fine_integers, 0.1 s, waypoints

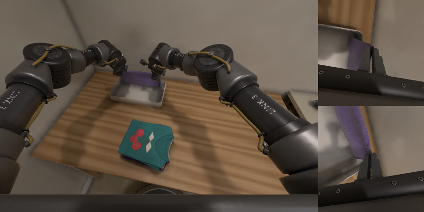R 778 13 139, 66 4 -75, 74 -20 64, 4. L 822 244 140, 67 17 -72, 74 -25 63, 7. Base. Head 0 52. Camera 125 1 653, 61 0 -79, 0 -100 0
77761,1337,13943,20096,16620,7870,421,82221,24376,13967,20394,16895,9727,660,0,0,0,4,9086

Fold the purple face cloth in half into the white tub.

76703,1544,12536,20358,16814,7558,193,81132,24536,12512,20716,17170,9521,459,1,0,2,-164,9104
